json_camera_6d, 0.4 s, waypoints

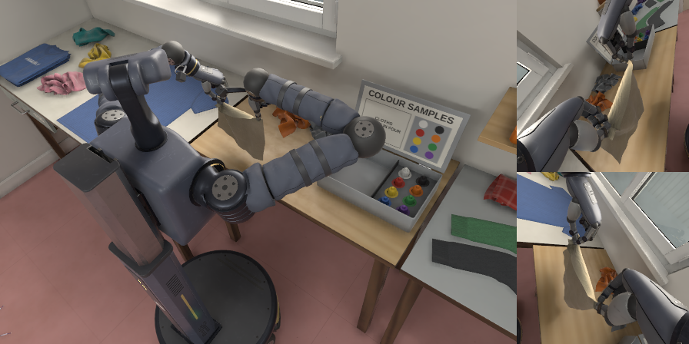R 1 -181 1157, 11 66 74, -3 -74 67, 0, tips 15 41 123, 16 55 124, 7 45 63, -10 43 56, -22 42 51. L -141 -250 1263, 11 66 74, -98 18 -2, 0, tips 17 -49 120, 24 -56 124, 5 -55 124, -10 -43 56, -22 -41 51. Base. Camera 1006, -11 -66 -75
{"right": {"position": [0.001, -0.181, 1.157], "rotation": [-0.993, 0.100, 0.063, -0.033, -0.745, 0.667], "gripper": 0.000, "thumb": [0.015, 0.041, 0.123], "index": [0.016, 0.055, 0.124], "middle": [0.007, 0.045, 0.063], "ring": [-0.010, 0.043, 0.056], "little": [-0.022, 0.042, 0.051]}, "left": {"position": [-0.141, -0.250, 1.263], "rotation": [0.148, 0.728, -0.670, -0.983, 0.184, -0.017], "gripper": 0.000, "thumb": [0.017, -0.049, 0.120], "index": [0.024, -0.056, 0.124], "middle": [0.005, -0.055, 0.124], "ring": [-0.010, -0.043, 0.056], "little": [-0.022, -0.041, 0.051]}, "base": [0.000, 0.000, 0.000]}

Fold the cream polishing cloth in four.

{"right": {"position": [0.000, -0.179, 1.156], "rotation": [-0.993, 0.100, 0.063, -0.033, -0.745, 0.667], "gripper": 0.000, "thumb": [0.019, 0.064, 0.112], "index": [0.021, 0.032, 0.113], "middle": [0.007, 0.045, 0.063], "ring": [-0.010, 0.043, 0.056], "little": [-0.021, 0.042, 0.051]}, "left": {"position": [-0.142, -0.246, 1.263], "rotation": [0.148, 0.728, -0.670, -0.983, 0.184, -0.017], "gripper": 0.000, "thumb": [0.018, -0.064, 0.113], "index": [0.022, -0.046, 0.120], "middle": [0.005, -0.044, 0.118], "ring": [-0.011, -0.043, 0.056], "little": [-0.021, -0.041, 0.051]}, "base": [0.000, 0.000, -0.001]}
